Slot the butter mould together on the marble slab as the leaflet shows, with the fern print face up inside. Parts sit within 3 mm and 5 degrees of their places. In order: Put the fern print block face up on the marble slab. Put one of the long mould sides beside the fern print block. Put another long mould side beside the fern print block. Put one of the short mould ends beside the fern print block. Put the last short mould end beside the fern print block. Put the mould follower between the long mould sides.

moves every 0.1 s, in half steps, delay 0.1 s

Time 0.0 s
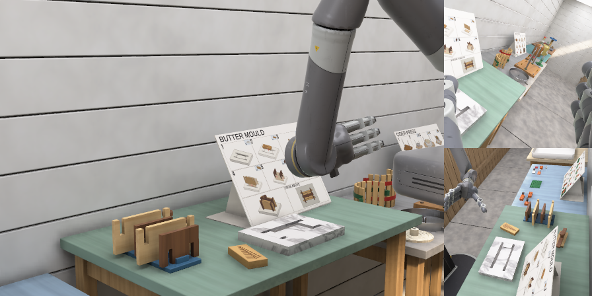C509 R572558610539507592587464466152t500408676i530590678m500590678r470590678e565460521

hold
B505500500
B518500500
B533500500
B545500500
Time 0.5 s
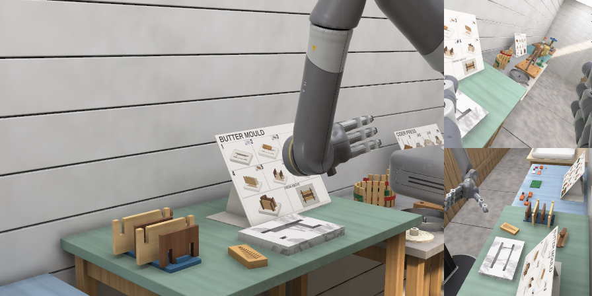C509 R568558615538507592587464466152t500408676i530590678m500590678r470590678e561460527

B550500500
B549500500
B540500500
B527500500
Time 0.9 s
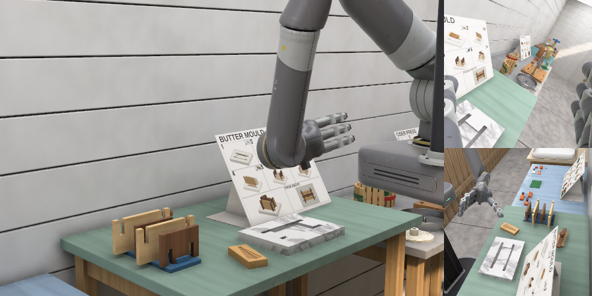C509 R557558634539507592587464466152t500408676i530590678m500590678r470590678e550460544

hold
hold
R503500497500500500500t500501500i500499500m500499500r500499500 B500500500
R499508502493500494500t500509500i500491500m500491500r500491500
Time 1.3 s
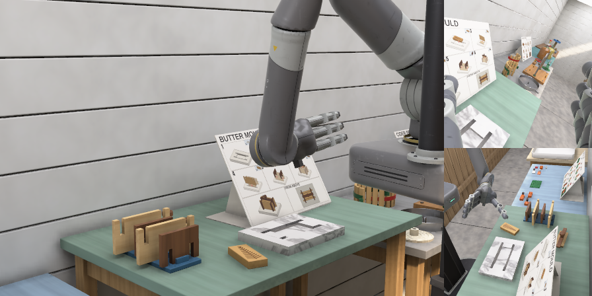C509 R556558635539507592587464466152t500408676i530590678m500590678r470590678e549460547

R496520509483498485500t500512500i500488500m500488500r500488500
R498530508472494474500t500511499i500489499m500489499r500489499
R498540506463492466500t500508499i500490499m500490499r500490499
R494548509459488460500t500507500i500489500m500489500r500489500
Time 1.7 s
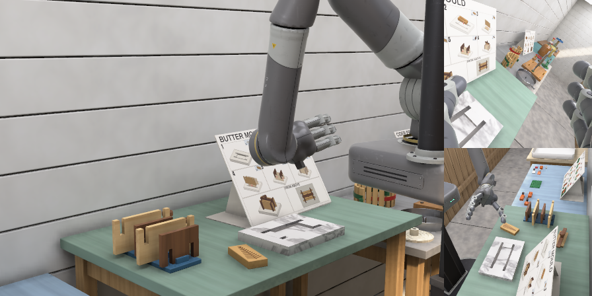C509 R555565637538518591579443478131t500421676i530575678m500575678r470575678e548458554

R487552509455484459500t500506500i500488500m500488500r500488500
R486550505455480459500t500507500i500488500m500488500r500488500
R487548501454476461500t500507499i500488500m500488500r500488500
R486548498456474462500t500508499i500488500m500488500r500488500
